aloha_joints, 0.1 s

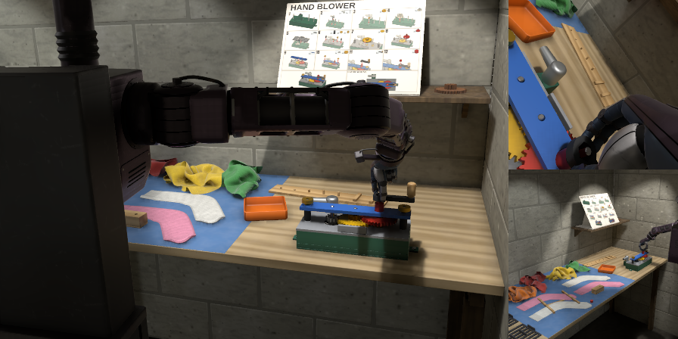R joints 91 76 -114 71 115 -33 -35, 503 -494 138, 3 -8 -100, 97 26 1, 21, tips 13 18 104, 20 53 105, 5 50 105, -8 36 47, -18 35 43. Torso joints 709. Base. Camera -730 -497 579, 93 24 -29, 24 -97 -4
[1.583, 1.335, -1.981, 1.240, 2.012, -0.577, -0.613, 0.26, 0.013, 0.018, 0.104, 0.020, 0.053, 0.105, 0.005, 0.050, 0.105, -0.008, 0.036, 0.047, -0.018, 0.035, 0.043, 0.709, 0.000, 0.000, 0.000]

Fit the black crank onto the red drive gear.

[1.583, 1.335, -1.981, 1.239, 2.012, -0.579, -0.614, 0.08, 0.015, 0.034, 0.100, 0.018, 0.039, 0.100, 0.005, 0.048, 0.104, -0.009, 0.036, 0.047, -0.018, 0.035, 0.043, 0.709, 0.000, 0.000, 0.000]
